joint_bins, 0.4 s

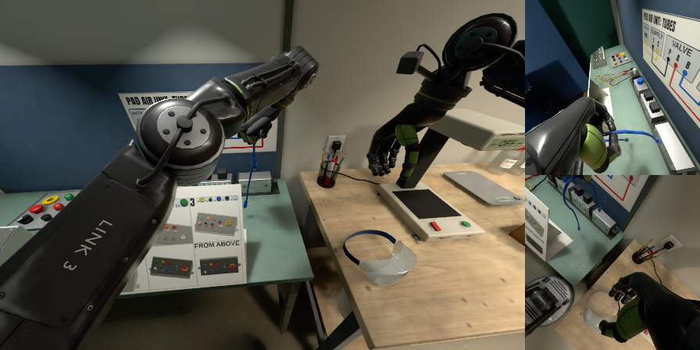R joints 128 55 -102 91 -65 99 -153, 418 -275 355, -50 0 -86, 84 25 -49, 45, tips 15 17 124, 21 77 125, 4 77 125, -13 77 122, -27 80 109. L joints 115 -18 -114 25 95 -116 143, 588 29 341, 32 1 -95, 28 -96 9, 0, tips 18 -35 106, 20 -50 108, 6 -45 63, -10 -43 56, -22 -42 51. Torso joints 443. Base. Head 0 37. Camera 111 -2 577, 80 1 -60, 1 -100 0

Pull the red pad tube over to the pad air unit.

128 128 128 128 128 128 128 120 128 128 128 128 128 128 128 128 128 128 128 128 128 128 128 128 128 128 128 128 128 128 0 128 128 128 128 128 128 128 128 128 128 128 128 128 128 128 128 128 128 128 128 128
